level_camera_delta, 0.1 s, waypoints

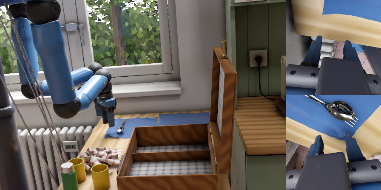R -219 601 1621, 0 100 0, 54 0 -84, 48. L -278 602 1795, -1 100 0, -11 0 -99, 48. Base. Camera 659, -3 28 96, 100 10 0

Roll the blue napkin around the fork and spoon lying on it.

R495501495500517500500 L508502500500499499500 B500500500
